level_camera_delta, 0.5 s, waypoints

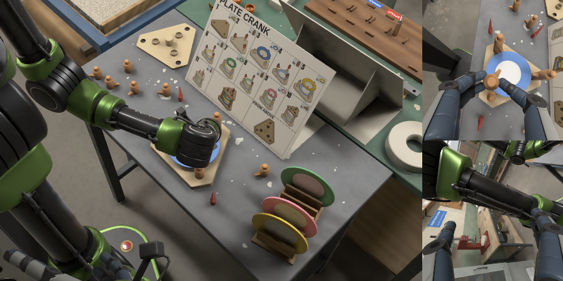R -188 599 202, -76 32 56, 51 83 21, 126, tips 0 -75 146, 12 74 147, -12 74 147. L -63 1026 662, -36 86 36, 71 0 71, 18, tips 0 17 145, 12 -18 147, -12 -18 146. Base. Camera 2019, 0 84 55, 100 0 0

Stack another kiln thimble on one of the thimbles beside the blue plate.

R500500500 L533535472499506499485t500491497i500509497m500508497 B500500500
